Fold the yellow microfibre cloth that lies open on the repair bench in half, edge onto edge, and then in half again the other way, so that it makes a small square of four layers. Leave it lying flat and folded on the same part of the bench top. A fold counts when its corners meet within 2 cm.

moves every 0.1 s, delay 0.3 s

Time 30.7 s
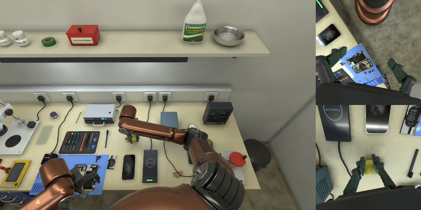C550 R463738380500600500405500470025e546685347 L419706295500600500430500429138e366649223

R479495520500524500500
R482497517500521500500
R488498512500515500500
R493499507501509500500
R497499503
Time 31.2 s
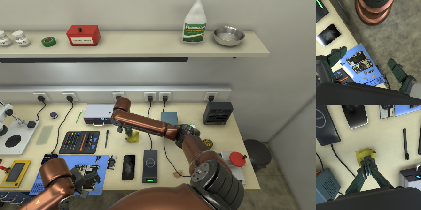C550 R455733388500600500400500501000e536682350 L419707295500600500430500429138e366649223

hold
hold
hold
R504500498500500501515
R507500496500500501531
R509501495
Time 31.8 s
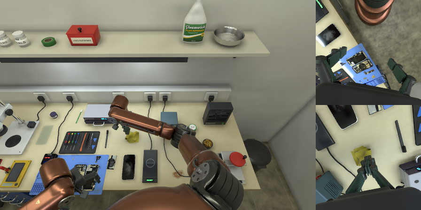C550 R453732390500600500401500512000e531681350 L419707295500600500430500429138e366649223

R509500495500500500540
R509501495
R509501495500500500538
R509502495500500501500
R508504495500500501527
